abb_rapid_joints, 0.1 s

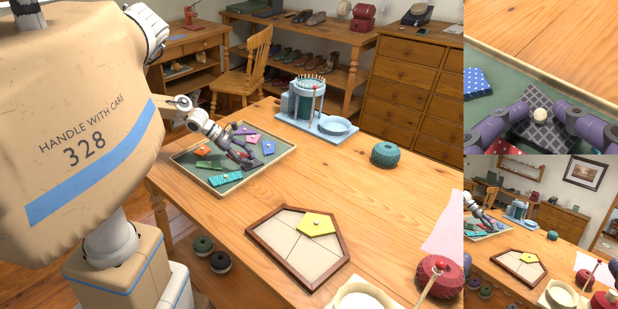R joints 23 57 -13 86 -72 51 98, 371 -260 336, 14 99 -7, 95 -11 28, 126, tips 0 -74 146, 0 74 147. L joints -39 9 45 95 -41 -2 106, 220 505 36, 80 6 -60, 8 -100 0, 21, tips 0 19 146, 0 -18 147. Torso joints 617. Base. Camera 449 -389 724, -26 77 -59, 95 29 -3
T_ROB_R: MoveAbsJ [22.8,56.7,-13.3,86.3,-72.1,50.8,97.9], vmax, fine, tool0;
T_ROB_R: g_MoveTo 126.1;
T_ROB_R: Set_thumb [0.0,-74.4,146.1];
T_ROB_R: Set_index [0.0,73.6,146.7];
T_ROB_L: MoveAbsJ [-39.1,9.2,44.8,95.2,-40.9,-2.2,105.7], vmax, fine, tool0;
T_ROB_L: g_MoveTo 21.1;
T_ROB_L: Set_thumb [0.0,19.2,145.8];
T_ROB_L: Set_index [0.0,-18.5,146.8];
Set_torso [617.3];
Set_base [0.0,0.0,0.0];

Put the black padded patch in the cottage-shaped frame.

T_ROB_L: MoveAbsJ [-38.6,9.3,44.3,93.6,-40.5,-1.6,104.8], vmax, fine, tool0;
T_ROB_L: g_MoveTo 15.1;
T_ROB_L: Set_thumb [0.0,16.2,144.8];
T_ROB_L: Set_index [0.0,-12.5,144.8];
Set_base [0.0,0.1,0.0];
